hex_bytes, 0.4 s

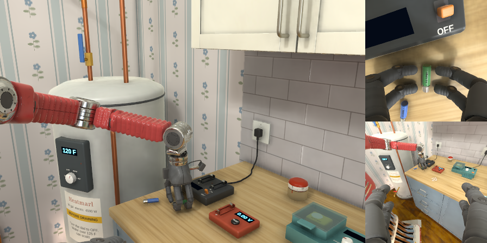R -134 186 235, 23 40 89, 96 3 -26, 126, tips 18 -74 147, 18 74 147, -18 74 147, -18 -74 147. L -15 521 879, 0 100 0, 34 0 -94, 27, tips 18 22 131, 18 -22 131, -18 -22 130, -18 22 130. Camera 519, 0 27 96, 100 1 0

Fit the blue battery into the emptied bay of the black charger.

8008008008008008000008008008008008008008008008008008008007C57D96BD80480481DC92800800800800800800800800800800800800
